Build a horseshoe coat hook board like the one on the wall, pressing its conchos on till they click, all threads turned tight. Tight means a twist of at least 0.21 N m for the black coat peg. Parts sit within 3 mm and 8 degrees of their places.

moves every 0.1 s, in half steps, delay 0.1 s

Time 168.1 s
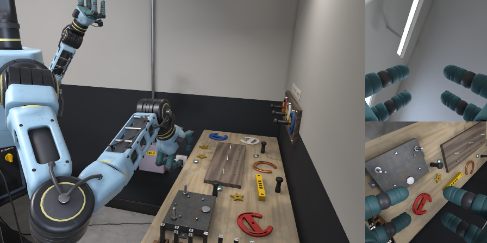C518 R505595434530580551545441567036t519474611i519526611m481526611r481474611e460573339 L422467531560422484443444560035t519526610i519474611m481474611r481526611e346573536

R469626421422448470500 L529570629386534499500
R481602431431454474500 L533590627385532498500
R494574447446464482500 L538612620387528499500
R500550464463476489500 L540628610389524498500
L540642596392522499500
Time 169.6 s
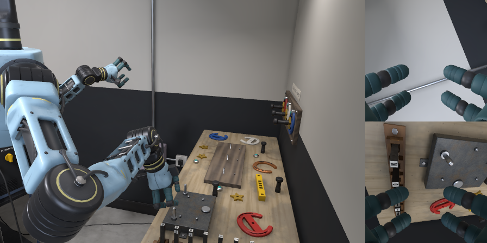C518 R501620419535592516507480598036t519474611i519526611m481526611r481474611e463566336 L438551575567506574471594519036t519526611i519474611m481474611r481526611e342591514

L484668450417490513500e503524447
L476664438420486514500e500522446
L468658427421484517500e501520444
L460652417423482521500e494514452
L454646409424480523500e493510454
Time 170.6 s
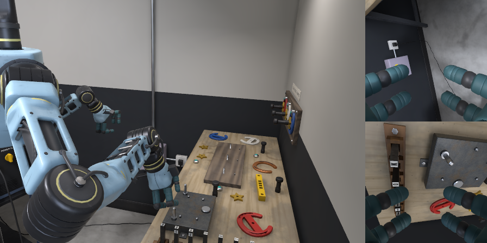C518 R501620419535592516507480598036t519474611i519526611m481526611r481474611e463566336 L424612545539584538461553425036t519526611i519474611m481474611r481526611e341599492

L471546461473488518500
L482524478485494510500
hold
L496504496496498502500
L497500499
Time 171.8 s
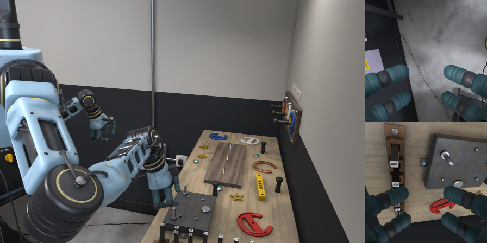C518 R501620419535592516507480598036t519474611i519526611m481526611r481474611e463566336 L419620539528592527462536415036t519526611i519474611m481474611r481526611e343599489

hold
hold
B501502498
B503507492
B506513485
B510519479
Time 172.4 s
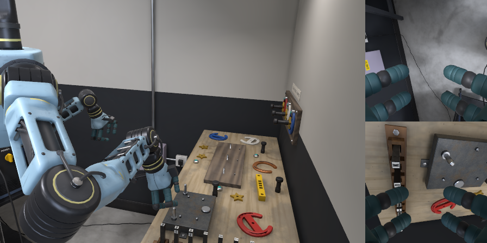C518 R500620418535592516508480598036t519474611i519526611m481526611r481474611e462566336 L421620539528592527461537416036t519526611i519474611m481474611r481526611e343599490

B513524473
R498498505 B515529467
B518534462
B521539456
B523543451
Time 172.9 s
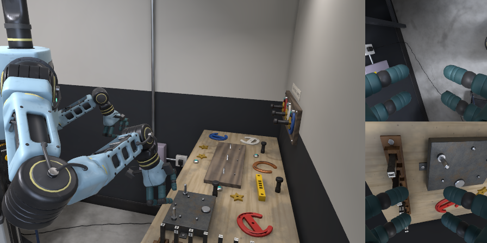C518 R497620421537592511520480596036t519474611i519526611m481526611r481474611e450566343 L433620551531592523451536421036t519526611i519474611m481474611r481526611e349599510

B525547446
B528551442
B530554438
B531556435
B533558432
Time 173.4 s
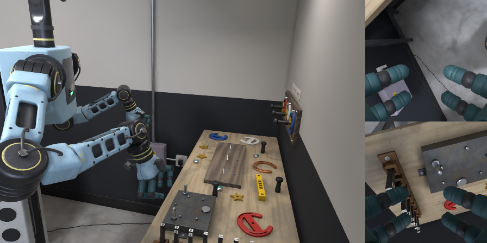C518 R492620428539592502543480588036t519474611i519526611m481526611r481474611e426566365 L461620569536592515433536435036t519526611i519474611m481474611r481526611e372599552

B534561430
B535562429
B535563428
B536563427
B536563427
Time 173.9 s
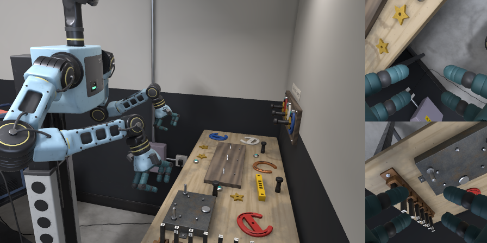C518 R488620436538592491565480574036t519474611i519526611m481526611r481474611e408566393 L497620581539592504418536456036t519526611i519474611m481474611r481526611e406599588

B535562428
B534561429
B534560431
B533558433
B531555436
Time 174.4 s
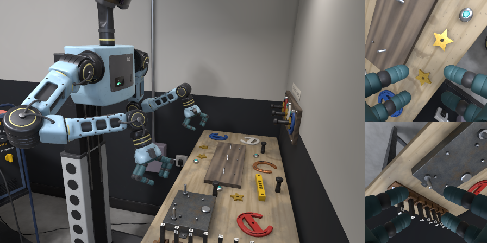C518 R487620445534592482582480554036t519474611i519526611m481526611r481474611e399566425 L534620582538592494409536479036t519526611i519474611m481474611r481526611e448599613

B528552440
B526549445
B524545449
L496498500 B522540453
B520536458
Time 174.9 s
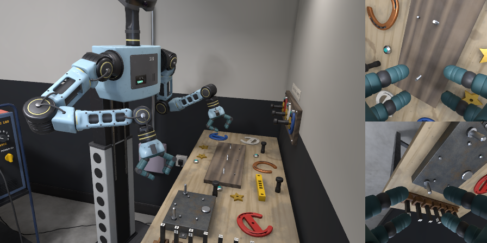C518 R488620451530592475591480537036t519474611i519526611m481526611r481474611e397566446 L560620577536592487407536497036t519526611i519474611m481474611r481526611e478599623

B517532464
B513527470
B510521477
B508515483
B505510489
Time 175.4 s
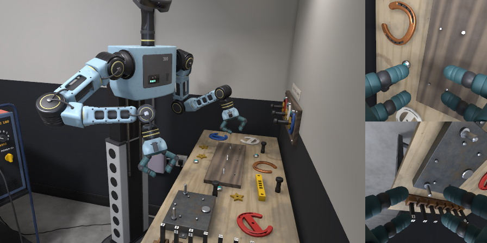C518 R489620455527592472595480526036t519474611i519526611m481526611r481474611e398565463 L576620571534592482407536508036t519526611i519474611m481474611r481526611e504599627

hold
hold
hold
hold
hold
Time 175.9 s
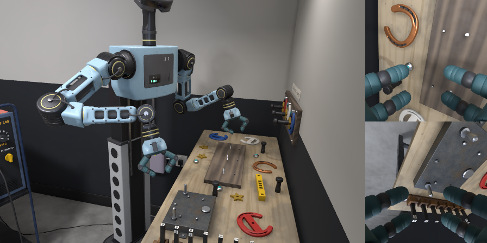C518 R489620455527592472595480525036t519474611i519526611m481526611r481474611e398566464 L576620570534592482407536509036t519526611i519474611m481474611r481526611e505599627

hold
hold
hold
hold
Rt500499502i500501502m500501502r500499502
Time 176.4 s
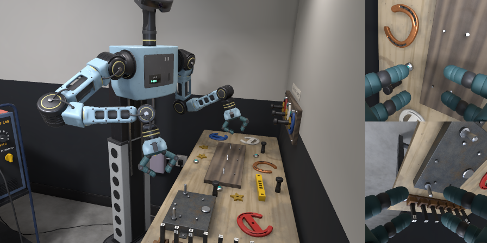C518 R489620455527592472595480525036t519474611i519526611m481526611r481474611e398566464 L577620570534592482407536509036t519526611i519474611m481474611r481526611e505599627

Rt500491510i500509510m500509510r500491510
Rt500478518i500523519m500523519r500477519
Rt500470517i500531518m500531518r500469518
Rt500471510i500527512m500527512r500473512
Ri500520503m500520503r500480503
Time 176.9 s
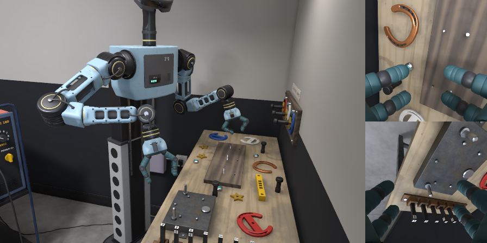C518 R489620455527592472595480525087t519447630i519551630m481551630r481449630e398566464 L577620570534592482407536509036t519526611i519474611m481474611r481526611e505599627

Rt500491500i500511500m500511500r500489500
hold
hold
Rt500511500i500488500m500488500r500512500 L487500500500502500500t500498499i500503499m500503499r500497499
Rt500512500 L470500497499504503500t500489494i500516491m500516491r500484491
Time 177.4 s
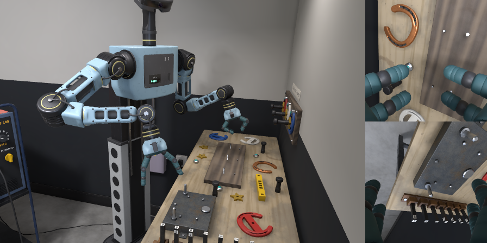C518 R489620455527592472595480525112t519434631i519566631m481566631r481434631e398566464 L577620570534592482407536509036t519526610i519474611m481474611r481526611e505599627

Rt500511500i500488500m500488500r500512500 L437500491498506505500t500496498i500506497m500506497r500494497
Rt500510500i500489500m500489500r500511500 L406502487498510510500t500502500i500498500m500498500r500502500
Rt500511500i500489500m500489500r500511500 L377516482499512512500t500505502
Rt500511500i500489500m500489500r500511500 L359532477501516515500
Rt500511500i500489500m500489500r500511500 L348558474503516519500
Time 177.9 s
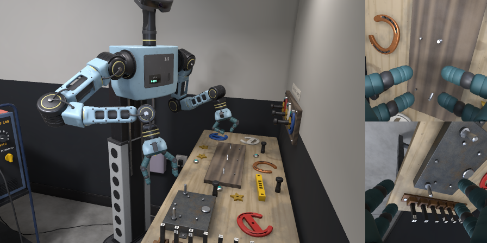C518 R489620455527592472595480525077t519454632i519547631m481547631r481453631e398566464 L561622568529594480406532514030t519524609i519478609m481478609r481522609e498598630

Rt500511500i500489500m500489500r500511500 L345578473505516522500
Rt500511500i500489500m500489500r500511500 L351588475505516524500
Rt500505499i500492499m500492499r500508499 L364586479505516524500
Rt500521495i500468491m500468491r500532491 L393570482506512521500
Rt500506499i500491499m500491499r500509499 L425552489504508516500
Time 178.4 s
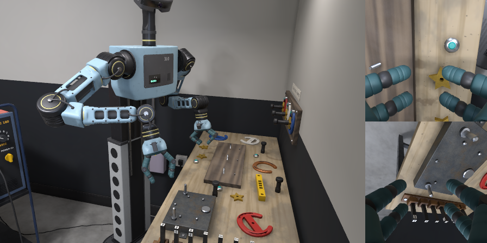C518 R489620455527592472595480525048t519468631i519532631m481532631r481468631e399566464 L532637563514597481405518525031t519524609i519476609m481476609r481524609e483593636

Rt500521494i500470489m500470489r500531489 L456530493
Rt500492502i500513503m500513503r500487503
hold
hold
hold
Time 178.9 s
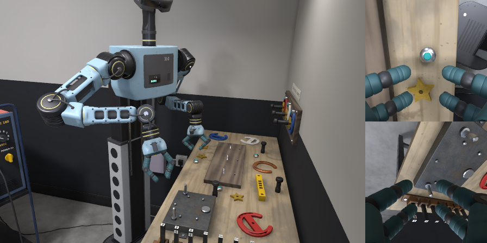C518 R489620455527592472595480525035t519473631i519524630m481524630r481476630e398566464 L525642561508598482405513528031t519524609i519476609m481476609r481524609e480591636

hold
Rt500499500
hold
L501508502505502502500
L503524501512502505500
L505548497520502508500
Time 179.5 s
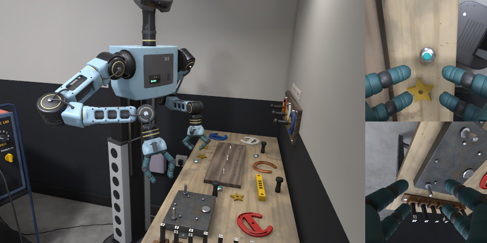C518 R489620455527592472595480525044t519470631i519530631m481530631r481470631e398566464 L525643561507598483405512528031t519524609i519476609m481476609r481524609e480591636

L507572496529500512500
L507576496529500512500
L505560497
L502538499
L499518503504500503500
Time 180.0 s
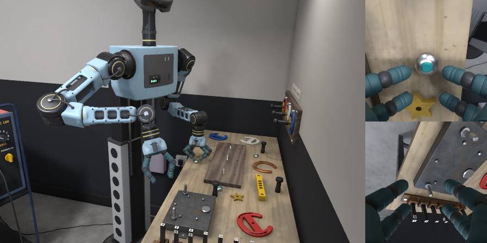C518 R489620455527592472595480525044t519470631i519530631m481530631r481470631e398566464 L526656560500600500404500530032t519524609i519476609m481476609r481524609e485597626

hold
hold
L501500502t500495500i500505500m500505500r500495500
hold
Lt500495500i500505500m500505500r500495500
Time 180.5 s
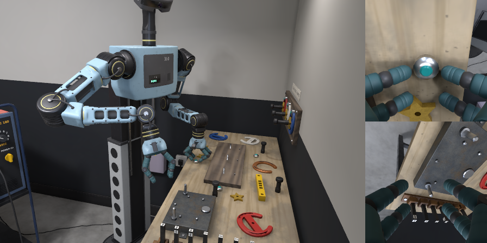C518 R489620455527592472595480525044t519470631i519530631m481530631r481470631e398566464 L526657561500600500404500530027t519522609i519478609m481478609r481522609e486597626

Lt500495500i500505500m500505500r500495500
Lt500495500i500505500m500505500r500495500
Lt500497500i500503500m500505500r500495500
Lt500501500i500499500m500505500r500495500
Lm500505500r500495500
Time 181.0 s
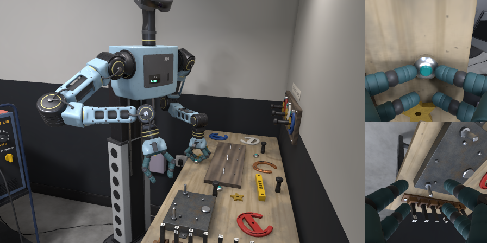C518 R489620455527592472595480525044t519470631i519530631m481530631r481470631e398566464 L526657561500600500404500530018t519517610i519483610m481485609r481515609e486597626

Lm500505500r500495500
Lm500505500r500495500
Lm500505500r500495500
Lm500505500r500495500
Lt500498498i500503498m500502498r500498498
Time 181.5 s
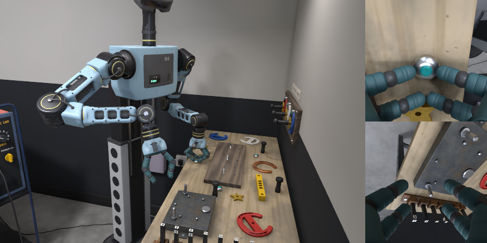C518 R489620455527592472595480525044t519470631i519530631m481530631r481470631e398566464 L526657561500600500404500530020t519518609i519481609m481492609r481508609e486597626

Lt500497498i500505497m500502497r500498497
Lt500496498i500506497m500503497r500497497
Li500504498
Li500505498
Lm500503498r500497498
Lt500496498i500506497m500504497r500496497
Li500507497m500505497r500495497
hold
Lt500495497i500508495m500505496r500495496
hold
L501490502t500494496i500509494m500507495r500493495
L503476501499502498500
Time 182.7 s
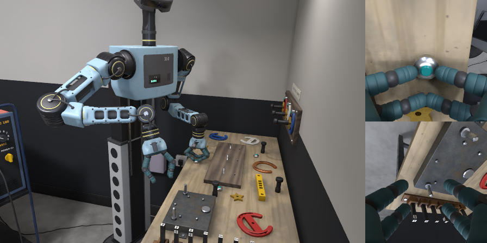C518 R489620455527592472595480525044t519470631i519530631m481530631r481470631e398566464 L526657561500600500404500530017t519517609i519483609m481494607r481506607e486597626

L513452491496504496500t500493496i500511494m500508495r500492495
L528432479489510492500
L557422453481520485500t500492495i500512492m500508493r500492493
L583424434474530480500
L606444413475538477500t500491495i500514490m500510492r500490492
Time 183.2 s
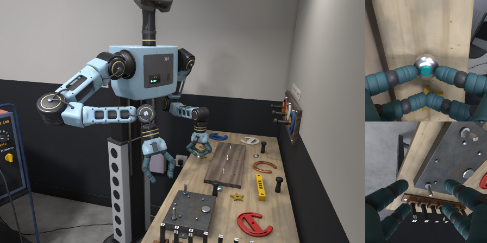C518 R489620455527592472595480525044t519470631i519530631m481530631r481470631e398566464 L530647557503600495406505534017t519516608i519483609m481495608r481505608e488598625

L621466403481542480500
L630484394496544488500
L633494390512544501500t500490493i500515488m500511491r500489491
L625502397522542509500
L611508408528536515500t500489493i500516488m500512490r500488490
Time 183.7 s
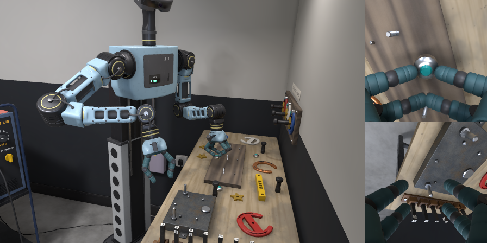C518 R489620455527592472595480525044t519470631i519530631m481530631r481470631e398566464 L553641538510598485420517558017t519516609i519483609m481495607r481505607e508602610

L581518434525528514500
L553524458518518509500
L526524480509510504500
L510520493
hold
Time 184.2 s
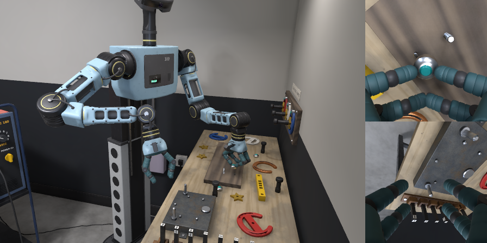C518 R489620455527592472595480525044t519470631i519530631m481530631r481470631e398565464 L568645525501600500431501573017t519516609i519483609m481495607r481505607e527596590

L501508502
L501504502
hold
hold
hold
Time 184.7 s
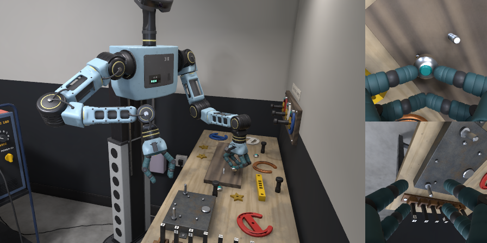C518 R489620455527592472595480525044t519470631i519530631m481530631r481470631e398565464 L569646524500600500432500573015t519515608i519484609m481495607r481505607e528595589

L503504492498500501500
L507510483496500502500
L507516483
L505520488
L503518496
L500514500
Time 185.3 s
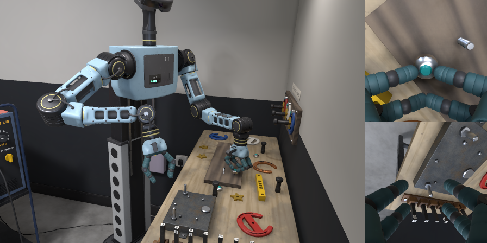C518 R489620455527592472595480525044t519470631i519530631m481530631r481470631e398565464 L570649522500600499432501573015t519515608i519484609m481495607r481505607e529594587

hold
L499504503
hold
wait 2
L499502503t500486489i500522480m500517483r500483483
L499504503t500484487i500523476m500519479r500481479
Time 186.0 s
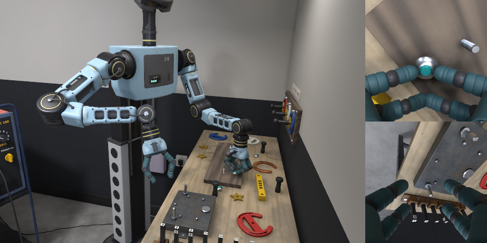C518 R489620455527592472595480525044t519470631i519530631m481530631r481470631e398565464 L570651522500600498432501573015t519515608i519484609m481495607r481505607e529594587

L499510503i500524475m500520479r500480479
L499512503t500483486
L499516503i500525474m500520478r500480478
L499520503
L499524503t500482485i500525473m500520477r500480477
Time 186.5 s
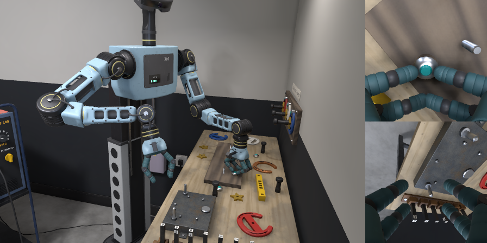C518 R489620455527592472595480525044t519470631i519530631m481530631r481470631e398565464 L570652521500600498432502573015t519516608i519484609m481496607r481505607e529594587

L499524503
Lt500482484m500521476r500479476
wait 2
L499516503
L499508503
L499500503
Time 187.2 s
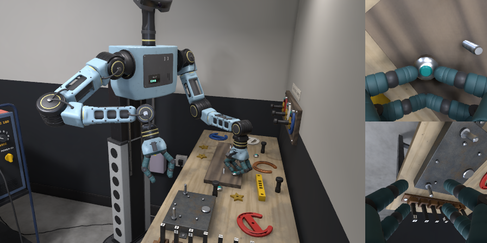C518 R489620455527592472595480525044t519470631i519530631m481530631r481470631e398566464 L570652522500600497432502573015t519516607i519484608m481496607r481504607e529594587

L499494503
L499490503
hold
L499490503
hold
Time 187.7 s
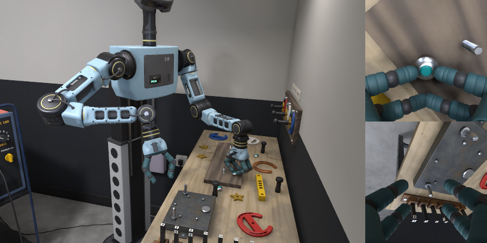C518 R489620455527592472595480525044t519470631i519530631m481530631r481470631e398566464 L570652522500600498432501573015t519516608i519484608m481496607r481504607e528594587

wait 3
Lt500489493i500516489m500512489r500487489
Lt500499500i500499500m500501500r500501500
Lt500502500i500498500m500498500r500502500
Lt500505499i500495499m500496499r500504499
Lt500509500i500491500m500486500r500513500
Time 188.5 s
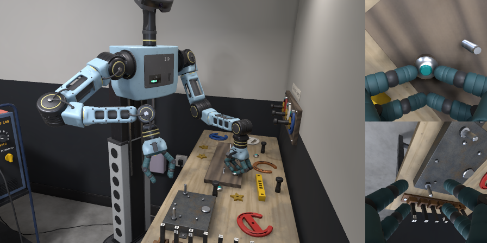C518 R489620455527592472595480525044t519470631i519530631m481530631r481470631e398565464 L570651522500600499432501573018t519517609i519483609m481494608r481507608e528594587

Lt500506501i500494501m500485501r500514501
Lt500502501i500498501
Lr500507501
Li500501500
hold
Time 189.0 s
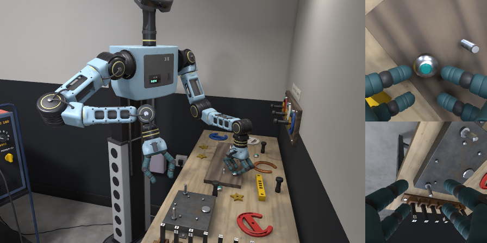C518 R489620455527592472595480525044t519470631i519530631m481530631r481470631e398565464 L570651522500600498432501573029t519523609i519477609m481478609r481522609e528594587

Lm500499500
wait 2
L499486503
L500472504499498498500t500502500i500498500m500498500r500502500
L505450513495488494500
L510436529490472489500
L521436554477444480500
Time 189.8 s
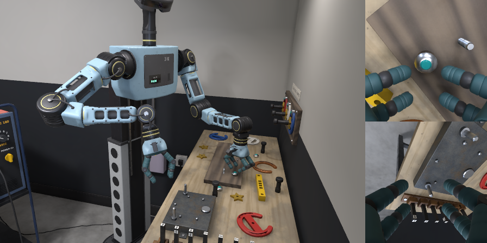C518 R489620455527592472595480525044t519470631i519530631m481530631r481470631e398565464 L570647522501600498431502572031t519524609i519476609m481476609r481524609e528595588

L531450579464416473500
L540470601455392473500
L547484615449378479500
L552494621450372489500
L556498624452370502500
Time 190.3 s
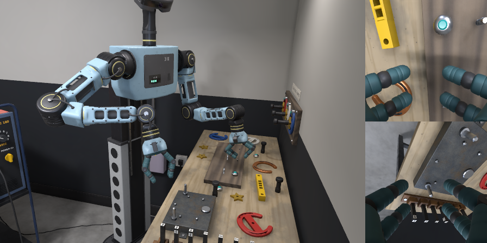C518 R489620455527592472595480525044t519470631i519530631m481530631r481470631e398565464 L576638535521596480406525522033t519524609i519475609m481476609r481524609e515601602

L556500624453370513500
L556502624455372518500
L556504624462372526500
L553506623470372533500e504496464
L551514615480374537500e537498468
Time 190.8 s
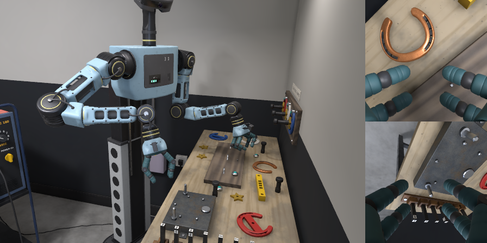C518 R489620455527592472595480525044t519470631i519530631m481530631r481470631e398566464 L588638558534591476424511436033t519524609i519475609m481476609r481524609e500602603

L549522605491382540500e557496467
L540524583497404535500e557494467
L528522560502430526500
L515514535503458514500
hold
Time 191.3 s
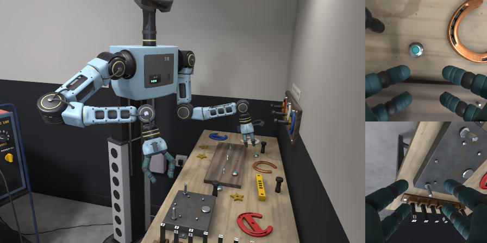C518 R489620455527592472595480525044t519470631i519530631m481530631r481470631e398566464 L597642578524596490486493401033t519524609i519475609m481476609r481524609e509601596

hold
hold
L499500503500498500500
hold
hold
L505516502503500510500
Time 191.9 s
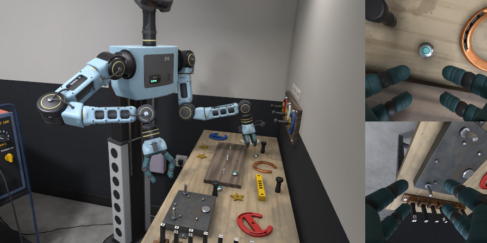C518 R489620455527592472595480525044t519470631i519530631m481530631r481470631e398565464 L597642580523597493496494400033t519524609i519475609m481476609r481524609e510601595

L513534498505500520500
L521562498509500531500
L525578496512500537500
L520570499509500531500
L509548500
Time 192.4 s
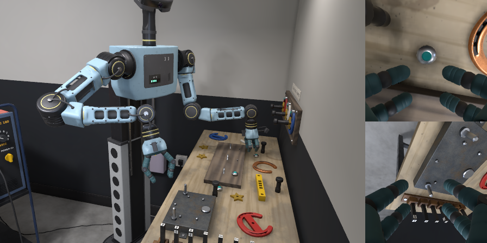C518 R489620455527592472595480525044t519470631i519530631m481530631r481470631e398565464 L600651579509600497496498400033t519524609i519475609m481476609r481524609e520599594

L501524502
L499510503501500502500
hold
Lt500495500i500505500m500505500r500495500
hold
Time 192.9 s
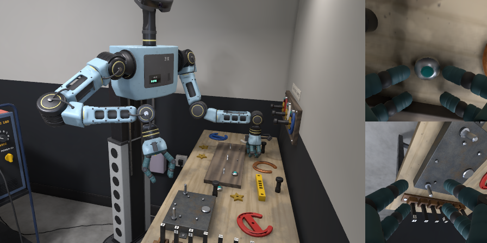C518 R489620455527592472595480525044t519470631i519530631m481530631r481470631e398565464 L601657579500600500497500400032t519524609i519475609m481476609r481524609e526597593

Lt500495500i500505500m500505500r500495500
Lt500495500i500505500m500505500r500495500
Lt500495500i500505500m500505500r500495500
Lt500501500i500500499m500505500r500495500
Lm500505500r500495500
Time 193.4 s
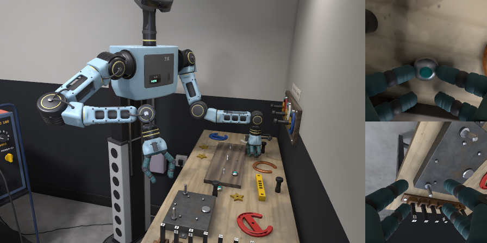C518 R489620455527592472595480525044t519470631i519530631m481530631r481470631e398565464 L601657579500600500497500400020t519518610i519481610m481483609r481517609e526597593

Lm500505500r500495500
Lm500505500r500495500
Lm500505500r500495500
Lm500505500r500495500
Lm500505500r500495500
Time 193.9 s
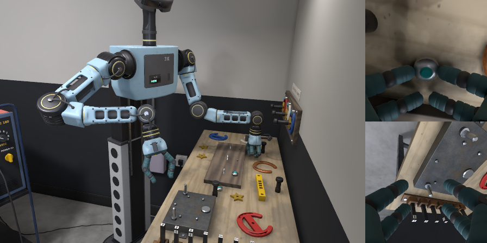C518 R489620455527592472595480525044t519470631i519530631m481530631r481470631e398565464 L601657579500600500497500400023t519520609i519480609m481490609r481510609e526597593

Lm500505500r500495500
Lt500497498i500504498m500503497r500497497
Lm500502497
Lt500496499i500505499m500503497r500497497
Li500503499
hold
Li500503499
hold
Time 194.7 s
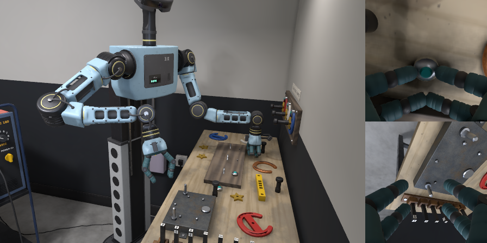C518 R489620455527592472595480525044t519470631i519530631m481530631r481470631e398565464 L601657579500600500497500400017t519517608i519483608m481494608r481506608e526597593

hold
L498490501t500498499
L498478501499502498500
L495458498496510493500r500496498
L491440496495524485500i500503499m500504498
L481430489492548471500
L473432482491574455500e417526549
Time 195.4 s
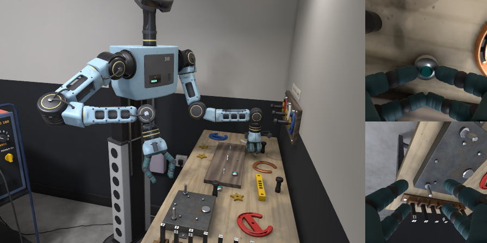C518 R489620455527592472595480525044t519470631i519530631m481530631r481470631e398565464 L601652579504600499492499400016t519516608i519484608m481494608r481506608e523598594

L466450477497596445500e404526571
L461468472504610442500e406518590
L460484469515616450500e430508596
L460494464525618461500e460500594
L460500464534618469500e490496590
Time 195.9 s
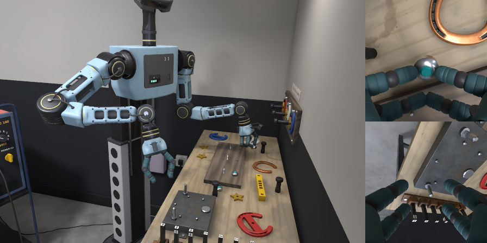C518 R489620455527592472595480525044t519470631i519530631m481530631r481470631e398566464 L596642574532594488437511423016t519516608i519484608m481494608r481506608e507602606

L461502463539616476500e514492585
L462502465544616485500
L462500465547618496500
L463500467549620513500
L466502468550618528500
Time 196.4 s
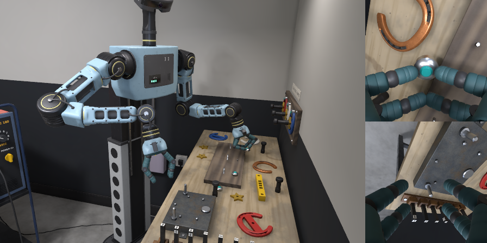C518 R489620455527592472595480525044t519470631i519530631m481530631r481470631e398566464 L588642567535592485406535496016t519516608i519484608m481494608r481506608e510601622

L472502471544610538500
L478506478537594542500
L484512486525570537500
L490516494515544526500
L495518498507524514500
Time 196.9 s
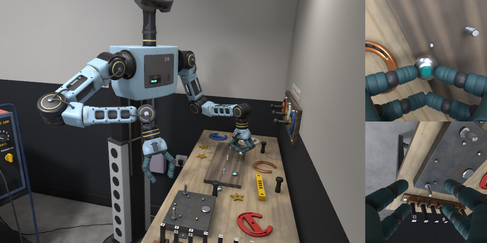C518 R489620455527592472595480525044t519470631i519530631m481530631r481470631e398566464 L582644561505600498427505568016t519516608i519484608m481494608r481506608e530596619

L497516499
hold
hold
hold
hold
